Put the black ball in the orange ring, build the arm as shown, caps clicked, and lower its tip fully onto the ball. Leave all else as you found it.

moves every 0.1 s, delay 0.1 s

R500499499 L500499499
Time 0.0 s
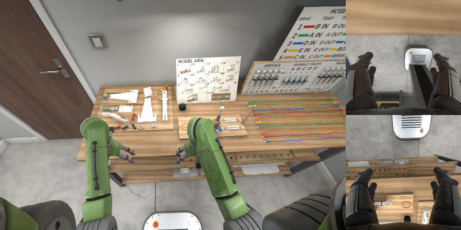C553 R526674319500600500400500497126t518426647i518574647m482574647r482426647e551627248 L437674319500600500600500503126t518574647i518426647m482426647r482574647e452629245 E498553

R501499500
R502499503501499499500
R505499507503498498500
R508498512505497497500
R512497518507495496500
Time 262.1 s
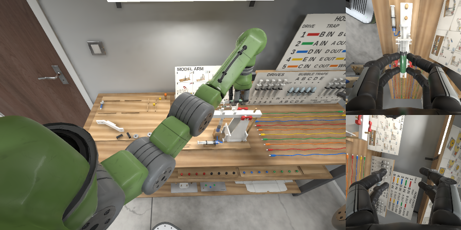C549 R636570348474534590478407528070t518457646i518543646m482543647r482456646e607602260 L571617377512599501498500600012t518513647i518486646m482486646r482514646e514579322 E529549

R498499500 L498505500
L499515497
L499519496
L498514497
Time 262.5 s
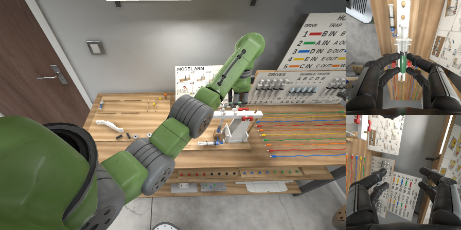C549 R636570347473534590478407529070t518457646i518543646m482543647r482456646e607602257 L571622376512599500498501600012t518513647i518486646m482486646r482514646e514581320 E529549

L498508499
L498504501
L498501501
hold
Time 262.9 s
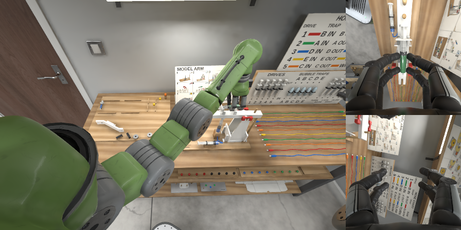C549 R636570348474534590478407529070t518457646i518543646m482543647r482456646e607602258 L571625376512599500498500600012t518513647i518486646m482486646r482514646e514584321 E529549

hold
hold
L498499498
hold
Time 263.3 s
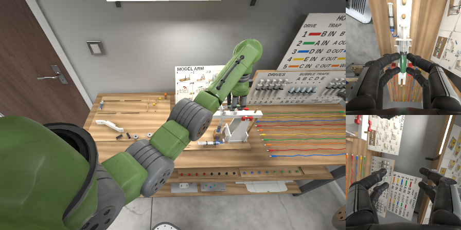C549 R636570347474534590478407529070t518457646i518543646m482543647r482456646e607602258 L571625376512599500498500600012t518513647i518486646m482486646r482514646e514584320 E529549

L498500499
L499499498
hold
L498499498
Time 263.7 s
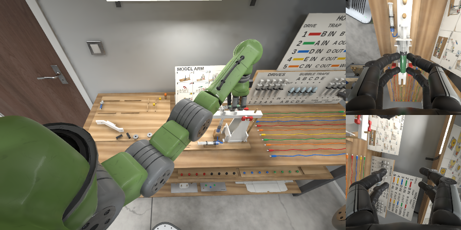C549 R636570348474534590478407529070t518457646i518543646m482543647r482456646e607602258 L571625376512599500498500600012t518513647i518486646m482486646r482514646e514584320 E529549

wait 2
L498500499
L498503499
L498505499501500500500
L498505498501501501500
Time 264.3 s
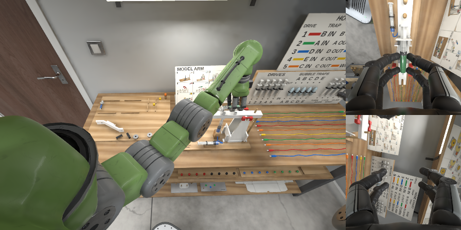C549 R636570348474534590478407529070t518457646i518543646m482543647r482456646e607602258 L571626376512599500498500600012t518513647i518486646m482486646r482514646e514585320 E529549

L498505498501501501500
L499504498
L501503498
L502501499501500499500
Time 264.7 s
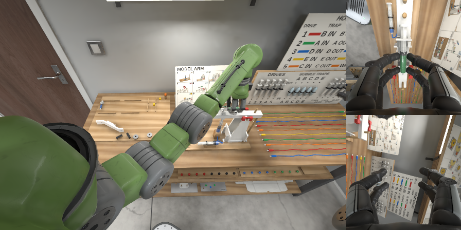C549 R636570348474534590478407529070t518457646i518543646m482543647r482456646e607602258 L572629375511599501499499600012t518513647i518486646m482486646r482514646e514587319 E529549

L500501499501500498500
L497503499500500497500
L495503499500500495500
L495503499500500495500
